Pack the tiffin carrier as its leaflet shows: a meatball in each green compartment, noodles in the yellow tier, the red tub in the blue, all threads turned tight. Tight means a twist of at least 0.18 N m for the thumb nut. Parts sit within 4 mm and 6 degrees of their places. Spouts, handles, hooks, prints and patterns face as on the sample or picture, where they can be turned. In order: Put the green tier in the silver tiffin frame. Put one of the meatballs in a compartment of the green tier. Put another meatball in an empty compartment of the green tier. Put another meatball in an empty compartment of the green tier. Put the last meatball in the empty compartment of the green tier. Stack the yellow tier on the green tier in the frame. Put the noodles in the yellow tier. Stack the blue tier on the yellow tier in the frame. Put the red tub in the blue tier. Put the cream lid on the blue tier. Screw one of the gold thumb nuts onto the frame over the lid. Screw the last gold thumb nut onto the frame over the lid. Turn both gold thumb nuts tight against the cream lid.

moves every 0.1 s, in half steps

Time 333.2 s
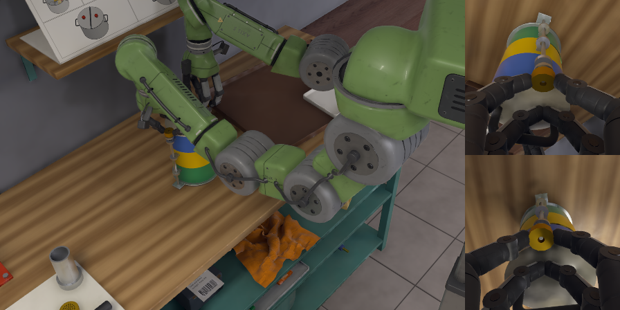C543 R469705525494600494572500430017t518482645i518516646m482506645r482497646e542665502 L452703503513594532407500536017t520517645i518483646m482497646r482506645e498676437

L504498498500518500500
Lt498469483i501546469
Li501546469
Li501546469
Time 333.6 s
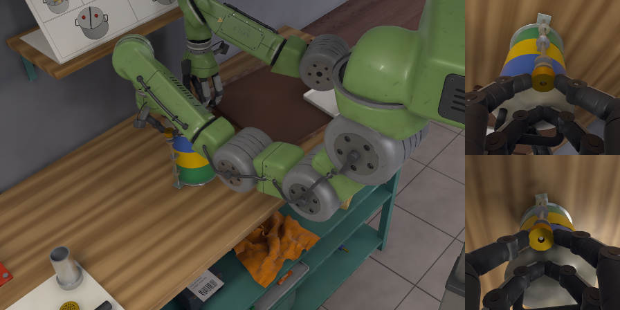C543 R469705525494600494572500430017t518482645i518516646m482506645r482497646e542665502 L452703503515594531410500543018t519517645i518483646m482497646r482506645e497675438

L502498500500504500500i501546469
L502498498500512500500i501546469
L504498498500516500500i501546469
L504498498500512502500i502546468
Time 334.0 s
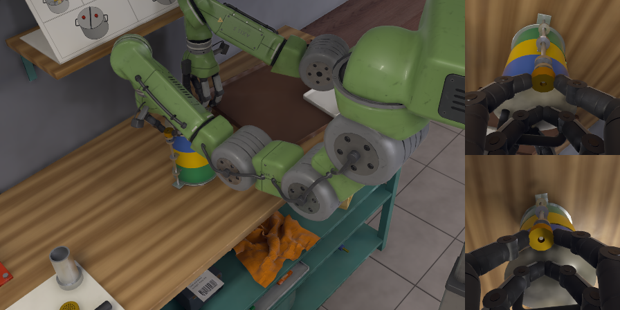C543 R469705525494600494572500430017t518482645i518516646m482506645r482497646e542665502 L452703503517594530412500548018t519517645i518483646m482497646r482506645e497674438

Li502546468
Li502546468
Li502546469
L502498498500506500500i502546469
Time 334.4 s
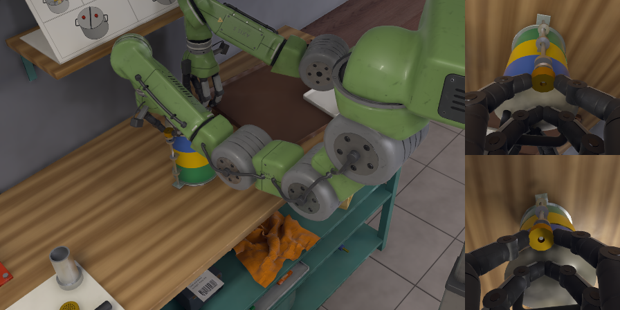C543 R469705525494600494572500430017t518482645i518516646m482506645r482497646e542665502 L453703503517594530413500550018t519517645i518483646m482497646r482506645e497674438

L504498498500520500500i502546468
L504498498500532500500i502546468
L504498498500524500500i502546468
Li502546468
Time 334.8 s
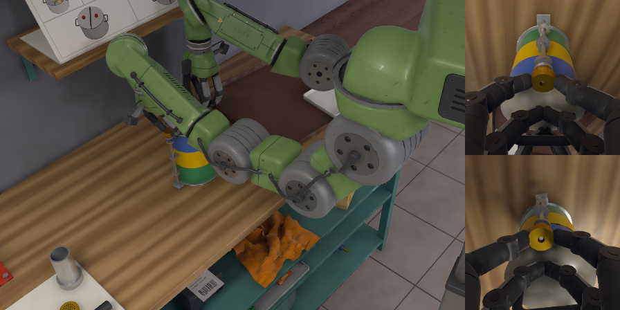C543 R469705525494600494572500430017t518483645i518516646m482506645r482497646e542665502 L453703503522594527422500562018t519517645i518483646m482497646r482506645e495670439

Li502546468
Li502546468
L504498498500504500500i502546468
L504498498500514500500i502546468
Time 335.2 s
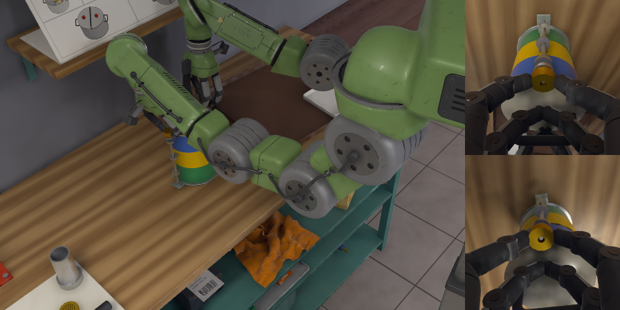C543 R469705525494600494572500430017t518482645i518516646m482506645r482497646e542665502 L453703502522594527423500563018t519517645i518483646m482497646r482506645e495670439

L504498496500520500500i502546468
L504498498500516500500i502546468
Li502546468
Li502546468
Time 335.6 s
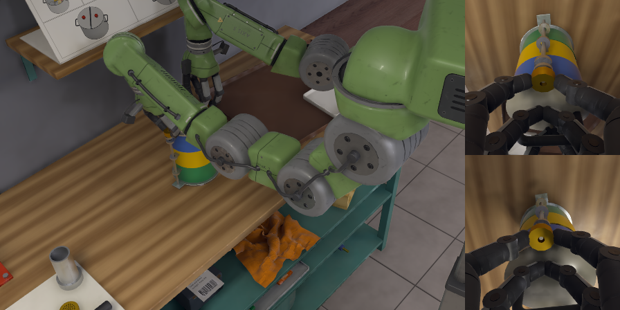C543 R469705525494600494572500430017t518482645i518516646m482506645r482497646e542665502 L453703502524594525428500569018t519517645i518483646m482497646r482506645e495668440

Li502546468
L502498498500500502500i502546468
L502498498500492502500i502546468
L502498498500486500500i502546468
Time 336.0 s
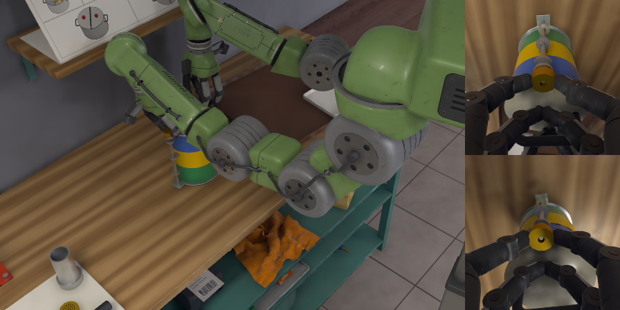C543 R469705525494600494572500430017t518482645i518516646m482506645r482497646e542665502 L453703502522594526425500566018t519517646i518484646m482497646r482506645e495669439

L502498498500490500500i502546468
Li502546468
Lt500469483i502546468
Li502546468
R502500500502504500500 Li502546468
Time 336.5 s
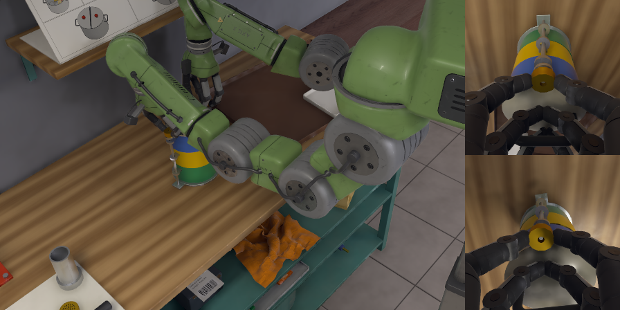C543 R469705525494600494572500430017t518482645i518516646m482506645r482497646e542665502 L453703502522594526423500563017t519517645i518483646m482497646r482506645e495670439

R500500502502520500500 Li502546468
R500500502500534500500 Li502546468
R500500502500526500500 Li502546468
Li502546468
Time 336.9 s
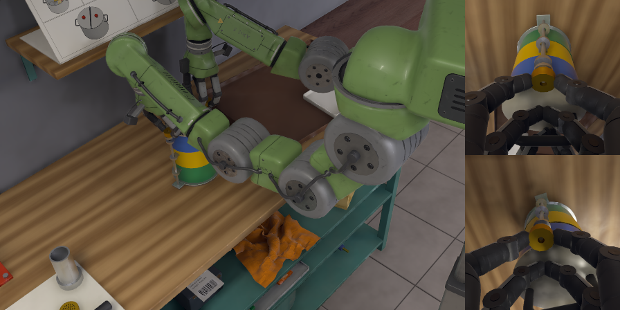C543 R469705526493600495559500420017t517482645i518516646m482506645r482497646e542666502 L453703502522594526423500564017t519517646i518484646m482497646r482506645e495670439

Li502546468
Li502546468
Li502546468
R502500500500500500500t502530485i499456469 L504498498500504500500i502546468
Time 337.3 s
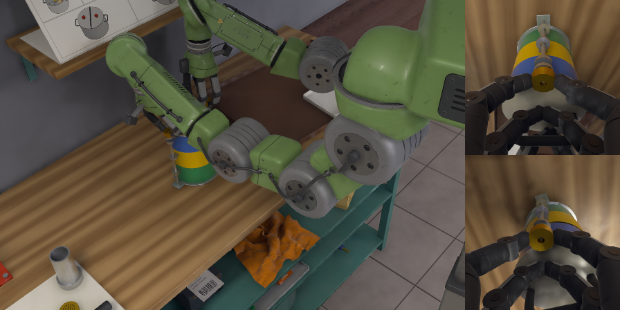C543 R469705526493600496559500419017t517482645i518516646m482506645r482497646e542666502 L453703502522594526423500564017t519517646i518484646m482497646r482506645e495670439

R504500498500490500500i499456469 L504498498500518500500i502546468
R504500498500484500500i499456469 L504498496500528500500t499469483i502546468
R504500498500488500500t501530484i498456469 L504498496500520500500i502546468
Ri498456469e496488500 L504498498500508500500i502546468
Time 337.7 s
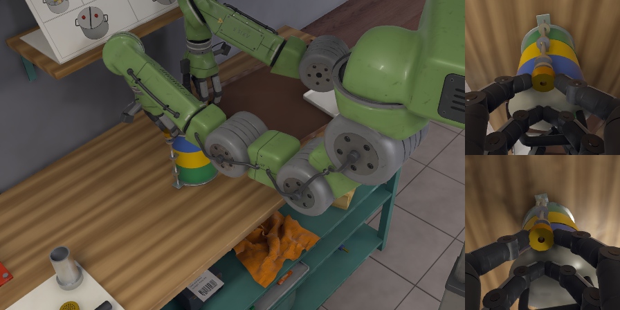C543 R469705525494600495566500425017t518483645i518516646m482506645r482497646e542666502 L453703502525594523432500573018t520517645i518484646m482497646r482506645e494667440

R502500500i498456469 Li503546468
Ri498456469 Li503546468
Rt501522490i499466481m500468479r500532478 Lt499477489i502535480m500533477r500468479
Rt500507498i500489496m500490496r500511495 Lt500493498i501511496m500511495r500490496
Rt500499500i500500501m500501500r500499500 Lt500501500i500499500m500499500r500501500
Rt500499500i500501500r500499500 Lt500501500i500499500m500499500
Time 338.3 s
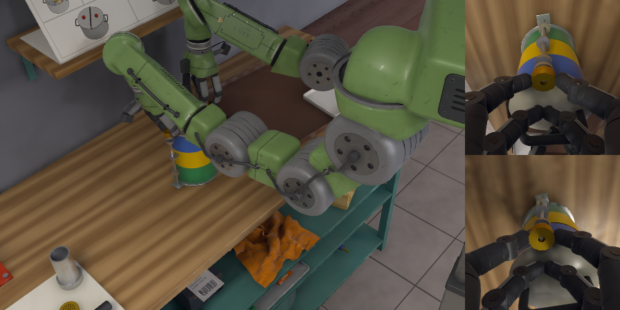C543 R469705525494600495566500425021t518481646i518518647m482508646r482496646e542665502 L453703502525594523432500573021t520519646i518482647m482495647r482508646e494667440

Rt500498500i500501500m500501500r500499500 Lt499501500i500499500m500499500r500501500
Rt500498500i500501500m500502500r500498500 L502498498500502500500t499502499i500498499m500499499r500501499
Rt500493500i500505500m500508500r500492500 Lt499506500i500495500m500493500r500508500
Rt500490500i500510499m500517500r500483500 Lt499512500i500490499m500483499r500517500
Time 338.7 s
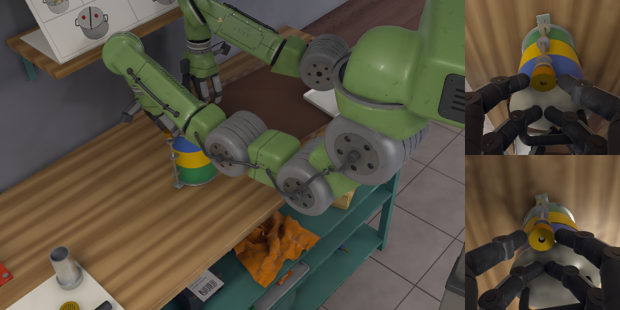C543 R469705526494600495566500425029t518476646i518521647m482511645r482492646e542665502 L453703502526594523433500574029t519523646i518478647m482491647r482512646e494667440

Rt500493501i500510500m500518501r500477501 Lt499509501i500493500m500481500
Rt500498500i500505500m500518501r500478500 Lt499504501i500497500
R504496498t500502500i500500501m500514501r500484499 L502496498t500498500
R504486498500500506500m500512501r500497500 L502486498506500502500t500496500
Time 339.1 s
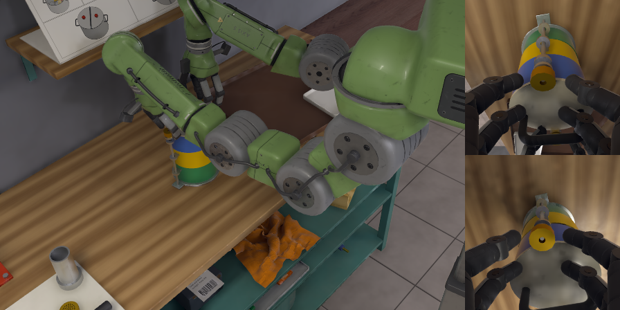C543 R469705526494600495566500425039t518472646i518528647m482529646r482469646e542665502 L453703502526594523433500574039t519529646i518473647m482475646r482525646e494666440

R504474498500500510500i500498500m500507501r500503500 L502472498512500502500r500501500
R504462498498500514500m500498501r500505501 L504462496514500502500
R508460500498500516500m500494501 L504460492516500502500
R518462507497500520500m500493500 L501462480520500503500
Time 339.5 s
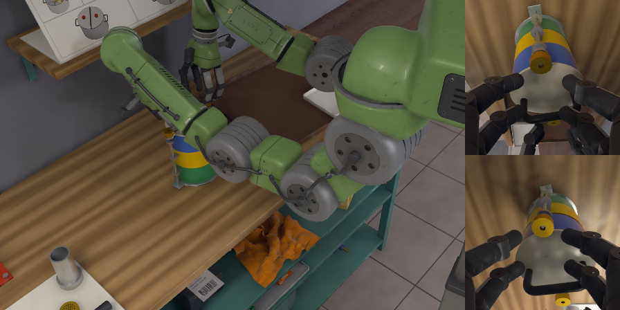C543 R469697526483598493565506425037t518473646i518526647m482529647r482473647e545666502 L453695501523591534433490573037t519526646i518474647m482474646r482526646e495668437

R532464515495500522500 L497464464522500505500
R555470526495500524500 L494472440524500505500
R573476534495500526500 L490478420526500505500
R579480536495500526500 L490480414526500503500
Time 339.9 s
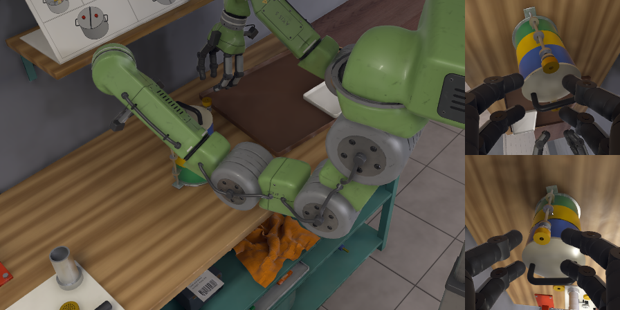C543 R481691532465593490563516424037t518473646i518526646m482526647r482474647e557673504 L451689488520584550433474570037t519526646i518474647m482474646r482526646e497674426

R575482534495500524500 L490482422524502503500
R557488528495500518500 L492488440520502503500
R537494519498500512500 L493494460512500502500
R518498511 L495498482506500500500
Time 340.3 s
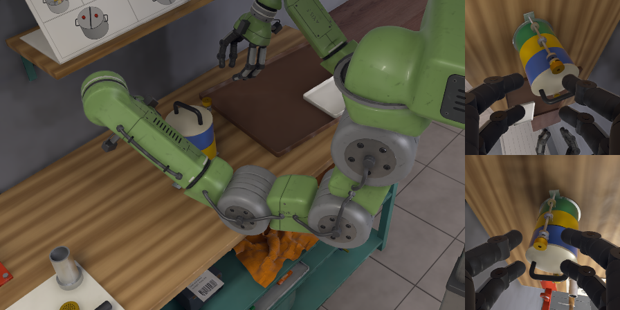C543 R491689537453588489560522424037t518473646i518526646m482526647r482474647e568679505 L449687477518578560434464566037t519526646i518474647m482474646r482526646e498679416

hold
L502498500
hold
L504498498
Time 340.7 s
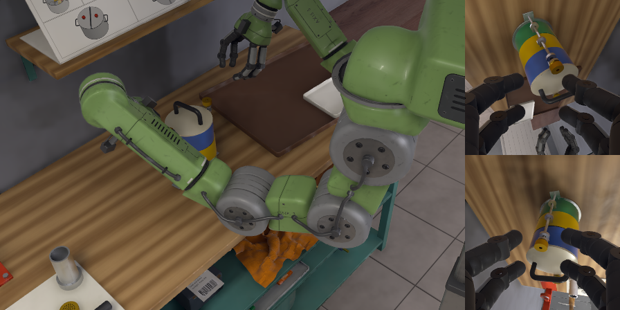C543 R491689537454588489561522424037t518473646i518526646m482526647r482474647e569679505 L449687477519577561434464566037t519526646i518474647m482474646r482526646e498680415

hold
hold
hold
hold
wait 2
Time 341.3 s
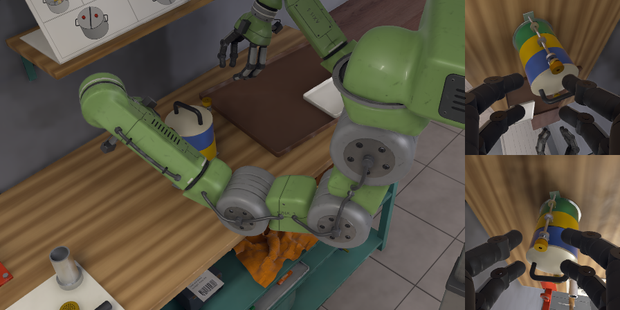C543 R491689537454588489561522424037t518473646i518526646m482526647r482474647e569679505 L449687477519577561434464566037t519526646i518474647m482474646r482526646e498679415

R502498498500500502500
hold
hold
hold
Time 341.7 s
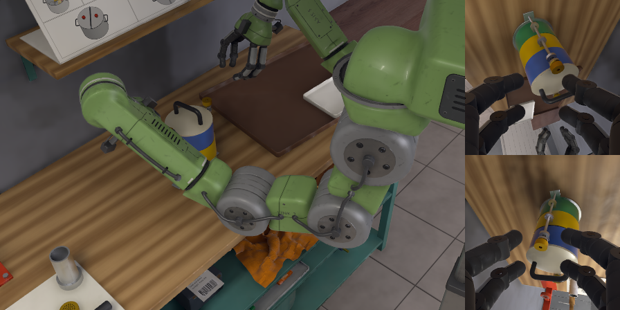C543 R491689537453588489560522424037t518473646i518526646m482526647r482474647e569680505 L449687477519577561434464566037t519526646i518474647m482474646r482526646e498679416

done
